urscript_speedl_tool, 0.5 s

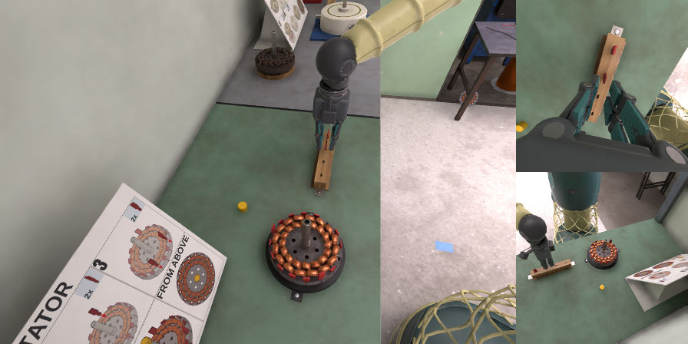R 138 548 563, 0 100 0, 96 0 -26, 20. Camera 640, -7 76 64, 100 9 0

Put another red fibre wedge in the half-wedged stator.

speedl(in_tool([0.001, 0.000, 0.034, 0.00, 0.00, 0.00]), a=5)
rq_move(209)
